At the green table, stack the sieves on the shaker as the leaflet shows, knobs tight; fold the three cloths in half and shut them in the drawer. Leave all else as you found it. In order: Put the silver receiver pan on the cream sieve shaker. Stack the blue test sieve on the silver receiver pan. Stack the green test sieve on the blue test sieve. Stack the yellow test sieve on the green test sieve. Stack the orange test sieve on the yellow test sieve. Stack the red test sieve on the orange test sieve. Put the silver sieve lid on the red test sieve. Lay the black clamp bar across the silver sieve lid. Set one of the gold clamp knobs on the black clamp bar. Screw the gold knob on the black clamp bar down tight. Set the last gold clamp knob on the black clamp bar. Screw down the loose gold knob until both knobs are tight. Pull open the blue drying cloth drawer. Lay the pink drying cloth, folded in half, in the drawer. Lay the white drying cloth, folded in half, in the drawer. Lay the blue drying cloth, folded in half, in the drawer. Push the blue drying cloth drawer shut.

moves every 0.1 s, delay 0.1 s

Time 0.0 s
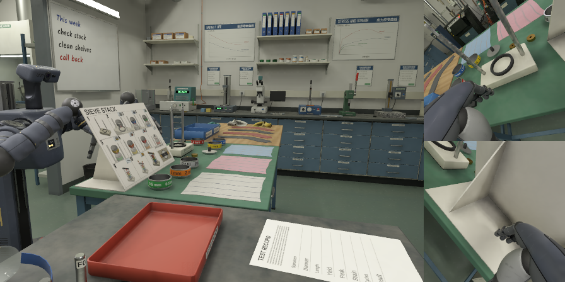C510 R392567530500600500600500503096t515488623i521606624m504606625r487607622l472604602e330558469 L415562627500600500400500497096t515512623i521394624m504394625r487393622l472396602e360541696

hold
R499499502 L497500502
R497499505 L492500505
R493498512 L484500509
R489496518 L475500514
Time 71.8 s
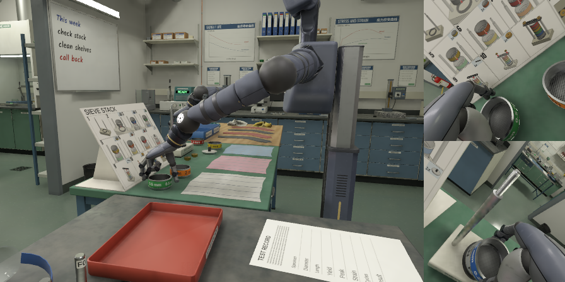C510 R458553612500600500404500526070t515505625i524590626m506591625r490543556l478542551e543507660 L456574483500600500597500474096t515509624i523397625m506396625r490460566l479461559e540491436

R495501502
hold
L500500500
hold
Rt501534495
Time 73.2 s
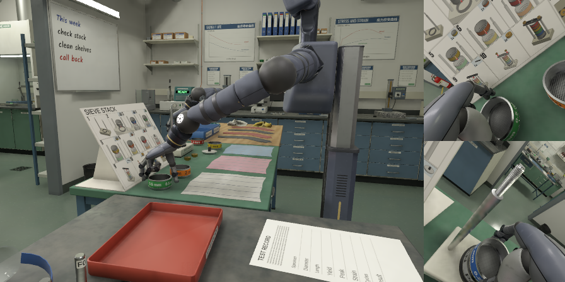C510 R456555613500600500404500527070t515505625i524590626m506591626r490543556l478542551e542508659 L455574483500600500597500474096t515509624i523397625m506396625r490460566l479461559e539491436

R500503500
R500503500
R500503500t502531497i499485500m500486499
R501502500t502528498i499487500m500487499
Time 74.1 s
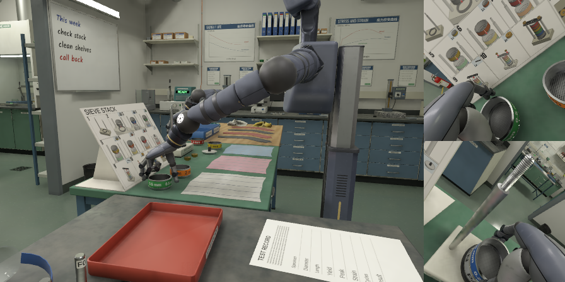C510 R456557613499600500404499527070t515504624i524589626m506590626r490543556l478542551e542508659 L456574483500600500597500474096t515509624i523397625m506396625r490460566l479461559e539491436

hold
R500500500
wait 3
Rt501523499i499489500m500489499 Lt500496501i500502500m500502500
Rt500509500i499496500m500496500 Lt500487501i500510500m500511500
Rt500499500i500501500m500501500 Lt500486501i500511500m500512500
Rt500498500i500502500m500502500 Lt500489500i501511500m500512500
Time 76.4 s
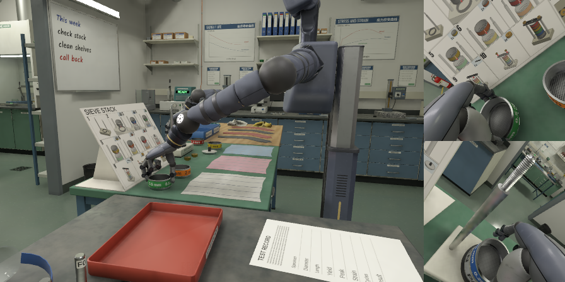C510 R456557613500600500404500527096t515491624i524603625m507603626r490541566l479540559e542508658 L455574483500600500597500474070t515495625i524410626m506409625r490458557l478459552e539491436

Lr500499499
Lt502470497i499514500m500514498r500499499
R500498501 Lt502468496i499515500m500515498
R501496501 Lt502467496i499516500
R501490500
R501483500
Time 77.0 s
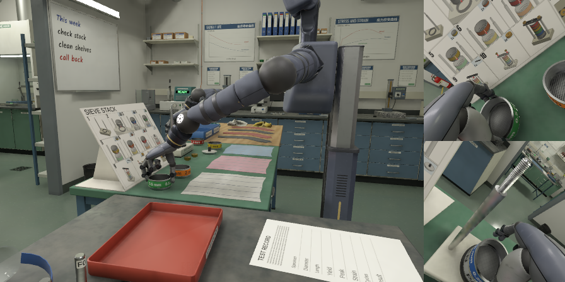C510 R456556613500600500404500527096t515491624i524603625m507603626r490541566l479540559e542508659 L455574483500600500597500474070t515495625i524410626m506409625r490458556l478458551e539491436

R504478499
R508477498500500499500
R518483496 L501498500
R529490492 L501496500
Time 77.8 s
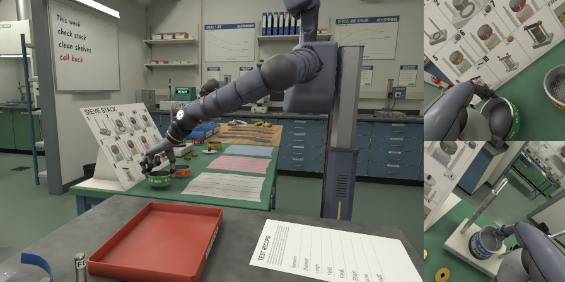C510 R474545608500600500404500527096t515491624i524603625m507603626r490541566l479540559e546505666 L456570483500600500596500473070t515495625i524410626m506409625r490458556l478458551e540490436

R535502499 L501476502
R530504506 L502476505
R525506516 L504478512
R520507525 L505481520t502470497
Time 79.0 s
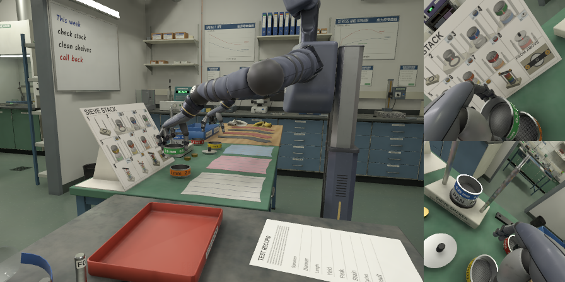C510 R502555639500600500404500527096t515491624i524603625m507603626r490541566l479540559e580503691 L465553516500600500596500473070t516495625i524410626m506409625r490458556l478458551e533492441

R505528513 L510496540
R502530506 L510496540
R500527502 L510495539t501469496
R500523500 L511495540
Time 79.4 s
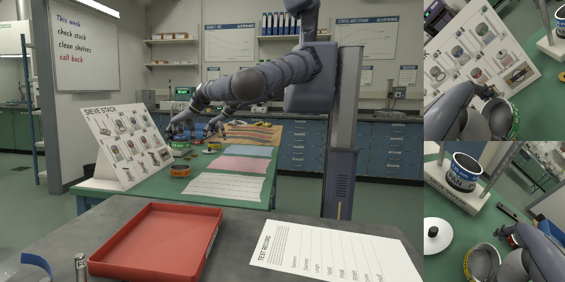C510 R504568644500600500404501526096t515491624i524603625m507603626r490541566l479540559e586505692 L470551534500600500596500473070t516495625i524410626m506409625r490458556l478458551e523497450

R500516500 L511496540
R501509500 L511496540e478507532
R500504500 L511495540t501470497i499515500
L511495540
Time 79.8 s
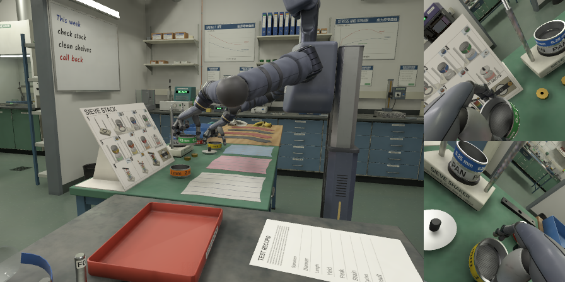C510 R504574644500600500404500527096t515491624i524603625m507603626r490541566l479540559e586508691 L474549552500600500596500473070t516495625i524410626m506409625r490458556l478458551e513502463

L511496539t500472497i499514500m500514499
L511496539
L511496540e485503540
L511495540
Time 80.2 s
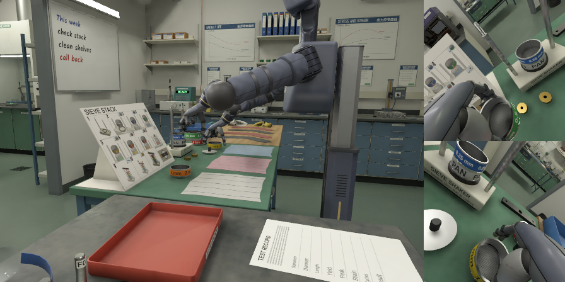C510 R504574644500600500404500526096t515491624i524603625m507603626r490541566l479540559e586508691 L479547570500600500596500473070t515495625i524410626m506409625r490458556l478458551e506505479

L511494540
L511495540
L511496539
L510496539e497498540
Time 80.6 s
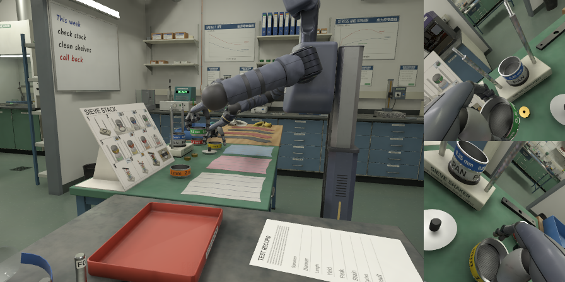C510 R504574644500600500404500526096t515491624i524603625m507603626r490541566l479540559e586509691 L484545588500600500596500473070t515495625i524410626m506409625r490458556l478458551e501507498

L505496536e498495536
L498496532
L488498526
L478499521t502472497
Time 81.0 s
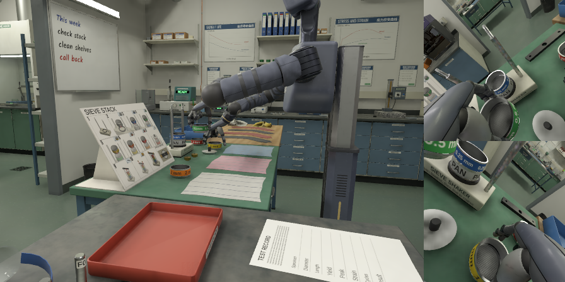C510 R504574644500600500404500527096t515491624i524603625m507603626r490541566l479540559e586508691 L485544603500600500596500473070t515495625i524410626m506409625r490458556l478458551e500506515

L470500515
L466501511
L466501509
L469501508e499492509
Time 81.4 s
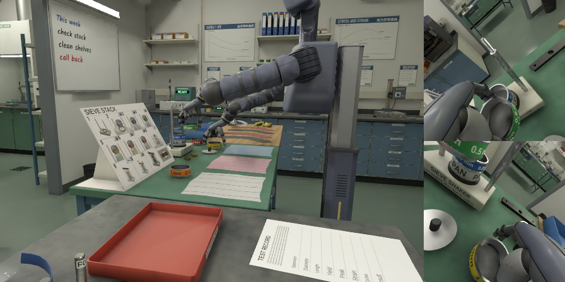C510 R504574644500600500404500526096t515491624i524603625m507603626r490541566l479540559e586508691 L472544610500600500596500473070t515495625i524410626m506409625r490458556l478458551e501504522

L474502507
L478503505
L482503504
L486502503
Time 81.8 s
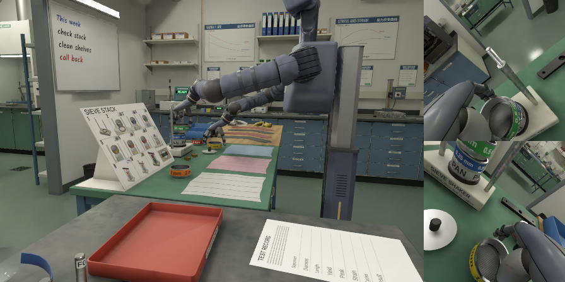C510 R504574644500600500404500526096t515491624i524603625m507603626r490541566l479540559e586509691 L460546613500600500596500473070t515495625i524410626m506409625r490458556l478458551e501501526

L490502502
L494501501
L498500501
hold
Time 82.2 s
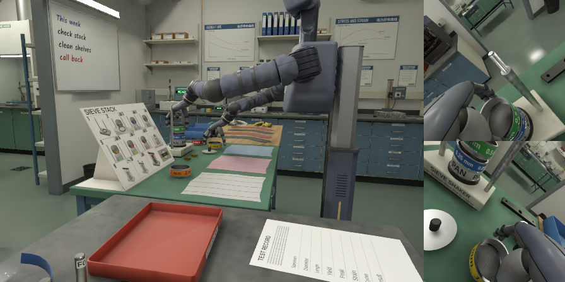C510 R504574644500600500404500526096t515491624i524603625m507603626r490541566l479540559e586509691 L457547614500600500596500473070t515495625i524410626m506409625r490458556l478458551e501501528

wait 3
L500500499
L499501499
L499502499t503472497i498514500
L500503499
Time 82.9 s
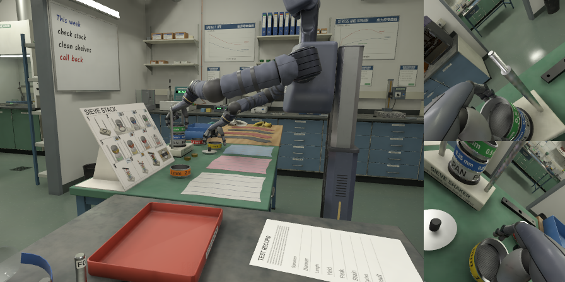C510 R504574644500600500404500527096t515491624i524603625m507603626r490541566l479540559e586509691 L456547614500600500596500473070t515495625i524410626m506409625r490458556l478458551e501501528

L500503499
L500503500
L500503500
L501503500
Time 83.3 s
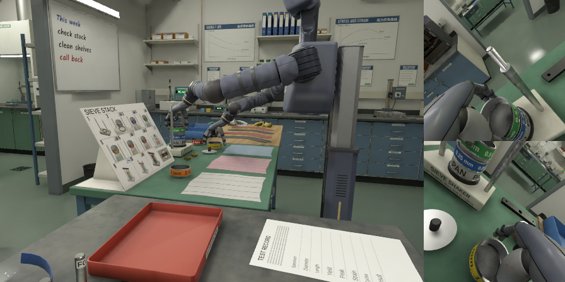C510 R504574644500600500404500526096t515491624i524603625m507603626r490541566l479540559e586509691 L456548614500600500596500473070t517495625i523410626m506409626r490458556l478458551e502502528

L500503500
L500503500t500472497
L500503500
L500504500
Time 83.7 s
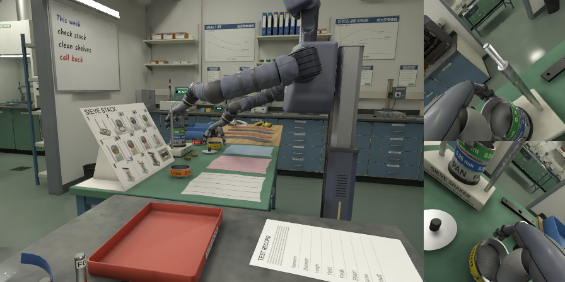C510 R504574644500600500404500526096t515491624i524603625m507603626r490541566l479540559e586508691 L456549614500600500596501473070t516495625i523410626m506409626r490458556l478458551e502503528

L499500500
L500500500
hold
hold
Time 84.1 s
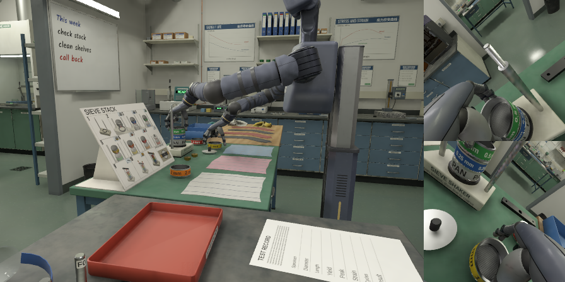C510 R504574644500600500404500527096t515491624i524603625m507603626r490541566l479540559e586509691 L456549614500600500596500473070t516495625i523410626m506409626r490458556l478458551e502503528

hold
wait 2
L500500499
hold
L500500499t500472497i499514500m501514498
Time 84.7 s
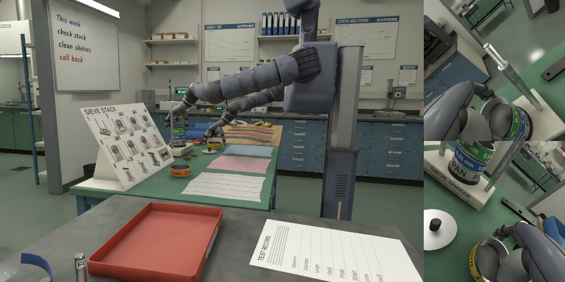C510 R504574644500600500404500526096t515491624i524603625m507603626r490541566l479540559e586509691 L456549613500600500596500473070t516495625i523410626m506409626r490458556l478458551e502503528

L500500499
L499500498
hold
L500501499
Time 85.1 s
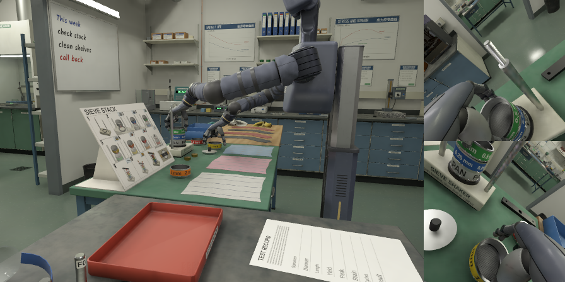C510 R504574644500600500404500526096t515491624i524603625m507603626r490541566l479540559e586509691 L456550613500600500596500473070t515495625i524410626m506409625r490458556l478458551e502503528

hold
L500502500
hold
hold
Rt500508501i500494501m500496500 Lt500480499i499509500m500509499
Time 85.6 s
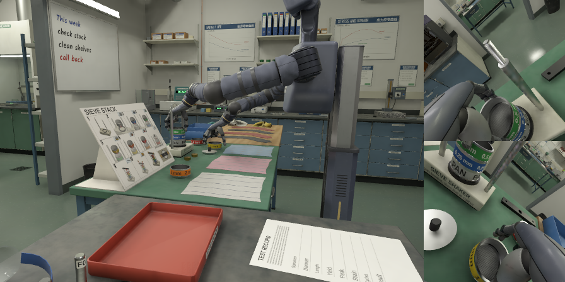C510 R504574644500600500404500527096t515491624i524603625m507603626r490541566l479540559e586508691 L456550613499600500596501473070t515495625i524410626m506409625r490458556l478458551e502503528

Rt500515501i500487501m500489500 Lt500494500i500503500m500503500
Ri500488500 Lt500501500i500499500m500499500
Rt500505500i500491500m500489500 Lt500502500i500498500m500498500
Rt500498500i500504500m500496500 Lt500503500i500497500m500497500
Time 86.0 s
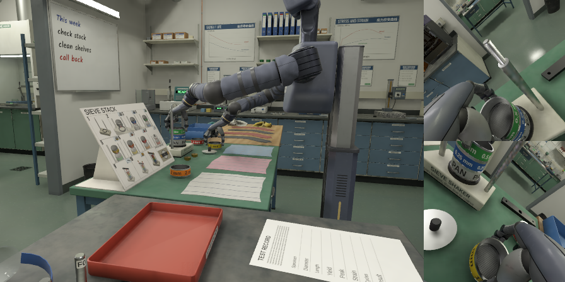C510 R504574644500600500404500526074t515503625i524591626m507593626r490541566l479540559e586509691 L456550613500600500596501473074t515497625i524408625m506408625r490458556l478458551e502503528

Rt500504500i499501500m500501500 Lt500505500i500496500m500496500
Rt501521499i499493500m500496499r500500498l500500499 Lt500511499i500490500m500490500r500502503l500501501
Rt502534497i499484500m500488499r500500497l500500497 Lr500502506l501502505
Rt502539494i499481499m499481497 Lr500502505l500501504
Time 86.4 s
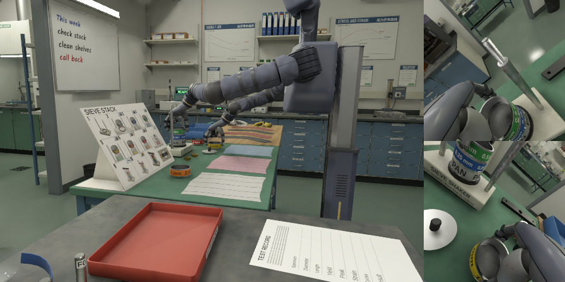C510 R504574644500600500404500526072t515505624i524592626m507593626r490541565l479540559e586509691 L456550613500600500596500473091t515506624i524399626m506400625r490459558l478459552e502503528

Rt502535494r500500497l501500498 Lt500502500l500501503
Rt502534495r500500497l501501498 Lr500500502l500501504
Rt501531496i499483500m500483498l501501498 Lr500500502l501501504
Rt501528497i499485500m500485499r500500497l500500498 Lr500500502
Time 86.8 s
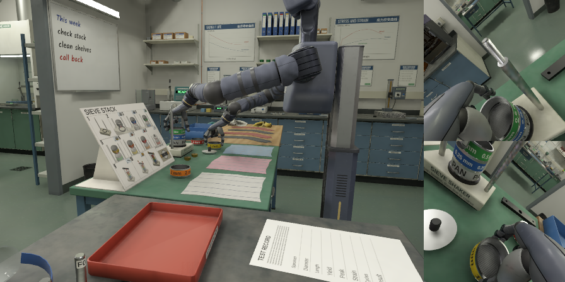C510 R504574644500600500404500526070t515506625i524591625m506592625r490541562l479540555e586509691 L456550613500600500596500473096t515510624i524397625m506397625r490460562l478461557e502503528

Rt501525498i499487500m500487499l500500498 Lr500500502
Rt501523498i499488500m500488499r500501497l500500498 Lr500500502
Rt500521498i499489500m500489499l500501498 Lr500500502
Rr500501497l500501498 L500497499
L500493499
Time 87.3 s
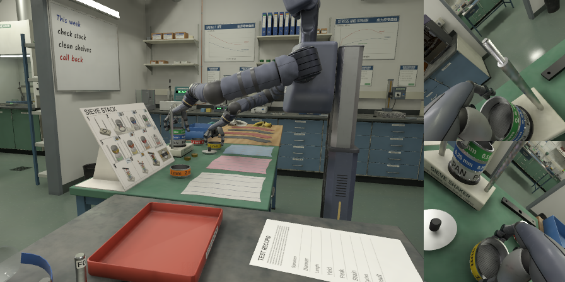C510 R504574644500600500404500526071t515505624i524591625m506592625r490541558l479541552e586509691 L456550613500600500596500473096t515509624i524397625m506397625r490460565l479461559e502503528

Ri499490500r500501498l500501499 L500488500
Rt501521499m500490499 L501483500
Rt501520499r499501499 L504479499500500499500
L508478497
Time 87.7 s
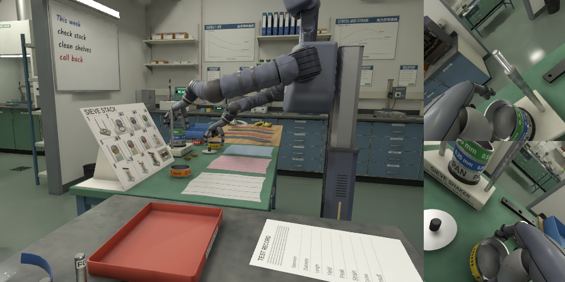C510 R504574644500600500404500526071t515505624i524591625m506592625r490542556l478542551e586509691 L456545613500600500596500473096t515509624i524397625m506397625r490460566l479461559e501501528

L519483494
L531491491e497499487
L540497489
L543499488
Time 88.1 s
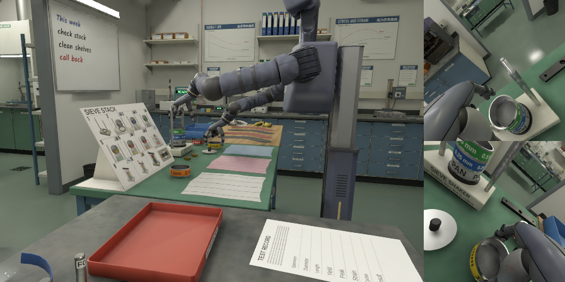C510 R504574644500600500404500526071t515505624i524591625m506591625r489543556l478542551e586508691 L464538611500600500596500473096t515509624i524397625m506397625r490460566l479461559e500499524

L543501486
L539501484
L530503478e500505483
L518505471e499503475
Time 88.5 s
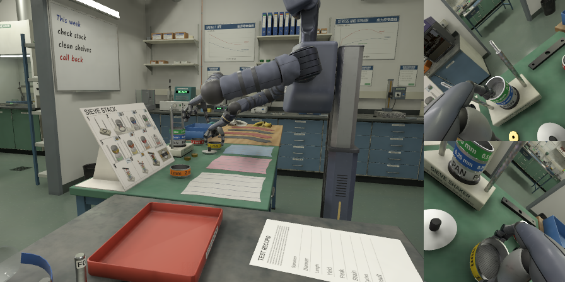C510 R504574644500600500404500526071t515505624i524591625m506591625r489543556l478542551e586508691 L483538604500600501596500473096t515509624i524397625m506397625r490460566l479461559e500503517

L506508464
L497509459
L492508456
L490509455
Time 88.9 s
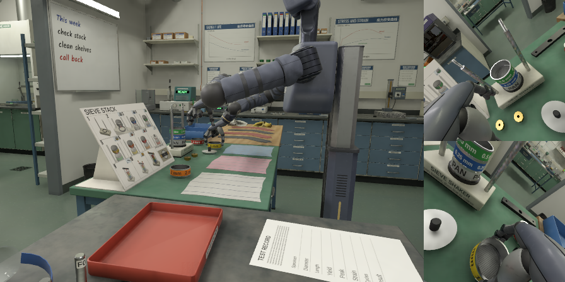C510 R504574644500600500404500526071t515505624i524591625m506591625r489543556l478542551e586509691 L486541589500600501596500473096t515509624i524397625m506397625r490460566l479461559e500505503

L490509455e510497454
R500499500 L490509456e512495454
R500497500 L490509456e516497455
R500494500 L490509455e519495455
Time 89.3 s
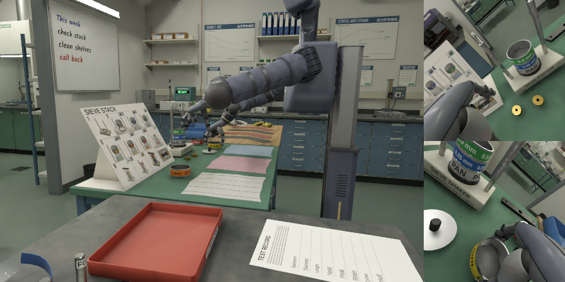C510 R504574644500600500404500526071t515505624i524591625m506591625r489543556l478542551e586508691 L482545569500600500596500473096t515509624i524397625m506397625r490460566l479461559e505505481

R500489500 L490508455
R500484500 L491508455
R500478500 L490509456
R500474498 L490509456
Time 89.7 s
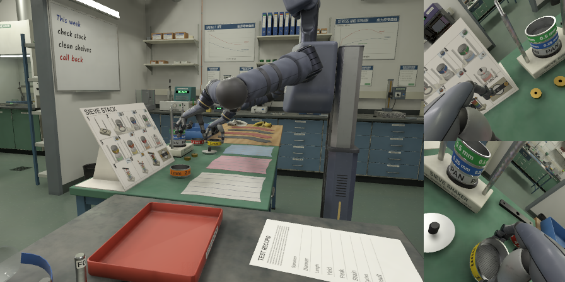C510 R504570644500600500404500527071t515505624i524591625m506591625r489543556l478542551e586507692 L477548549500600500596500473096t515509624i524397625m506397625r490460566l479461559e514502462

R499472495 L490509455
R497473490 L490509456
R494476483 L491510457
R492480478 L491513461e521486480
